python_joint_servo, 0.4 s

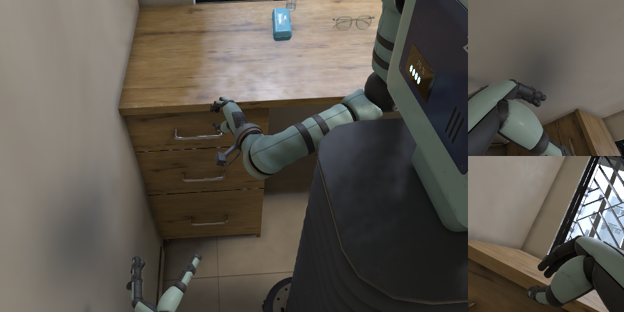R joints -11 10 -21 96 66 102 -89, 338 -370 180, 50 -60 -62, 0 -72 70, 24, tips 13 21 105, 18 58 105, 3 57 105. L joints 37 51 -71 96 20 19 126, 420 51 276, -17 -98 2, -93 17 33, 81, tips 13 10 103, 18 -89 104, 3 -89 105. Torso joints 286. Camera 326 322 802, -3 -67 -74, -100 6 -2
right.servo_j([-0.183, 0.183, -0.366, 1.667, 1.160, 1.776, -1.546])
right.gripper.move(0.024)
right.move_thumb(0.013, 0.021, 0.105)
right.move_index(0.018, 0.058, 0.105)
right.move_middle(0.003, 0.057, 0.105)
left.servo_j([0.647, 0.888, -1.240, 1.672, 0.352, 0.336, 2.193])
left.gripper.move(0.081)
left.move_thumb(0.013, 0.010, 0.103)
left.move_index(0.018, -0.089, 0.104)
left.move_middle(0.003, -0.089, 0.105)
torso.move(0.286)

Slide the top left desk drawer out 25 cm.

right.servo_j([-0.231, 0.017, -0.208, 1.701, 1.104, 1.538, -1.459])
right.move_middle(0.004, 0.057, 0.105)
left.servo_j([0.697, 0.928, -1.285, 1.725, 0.550, 0.336, 2.011])
torso.move(0.244)
